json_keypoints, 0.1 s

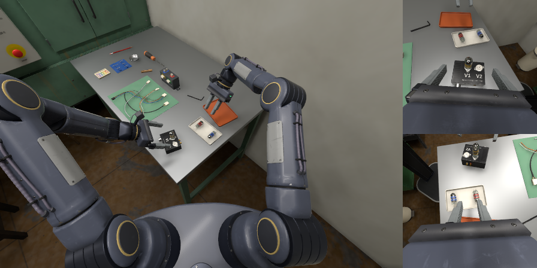R 595 -77 118, -35 46 -82, 80 60 0, 34. L 481 139 87, 26 -73 -63, -94 -33 0, 110. Camera 45 -4 736, 55 -3 -83, -6 -100 0
{"right": {"points": [636.4, -132.8, 215.6, 573.3, -93.7, 117.5, 616.4, -61.0, 117.7]}, "left": {"points": [450.1, 226.9, 162.9, 419.9, 117.3, 87.4, 542.4, 160.7, 87.2]}}

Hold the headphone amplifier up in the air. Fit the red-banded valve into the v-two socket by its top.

{"right": {"points": [650.7, -107.4, 189.7, 588.4, -79.9, 87.3, 628.1, -43.3, 87.2]}, "left": {"points": [450.0, 227.5, 163.2, 419.8, 117.8, 87.9, 542.3, 161.3, 87.6]}}
